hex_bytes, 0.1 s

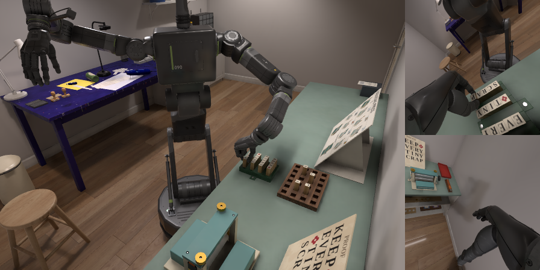R -500 243 798, 0 100 0, 13 0 -99, 96, tips 15 -12 123, 21 106 124, 4 106 125, -13 107 122, -28 104 102. L 163 659 874, 4 100 1, 83 -3 -56, 4, tips 15 -32 124, 16 -58 126, 7 -45 63, -10 -43 56, -22 -42 51. Base. Camera 722, -2 52 85, 100 3 0

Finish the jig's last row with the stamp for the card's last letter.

8008008008008008000008008008008008008008008008008008008008008008008027EF80E800800800FFF800800800800800800800800800800800800800800800800800800
